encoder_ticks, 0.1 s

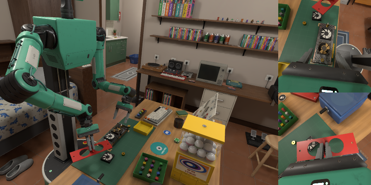R joints 70 43 -129 112 -161 72 134, 467 -283 101, 47 -26 -84, -49 -87 0, 7. L joints 1 -2 -15 99 33 -90 108, 457 18 112, 1 -58 -81, -100 0 -1, 80. Torso joints 847. Camera 963 -808 773, -38 83 -41, 89 45 8
2845,2533,582,3325,211,2866,3573,7,2060,2029,1880,3178,2422,1026,3272,80,847

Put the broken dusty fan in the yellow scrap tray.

2850,2588,578,3313,211,2852,3598,0,2066,2005,1858,3164,2398,1039,3287,80,847
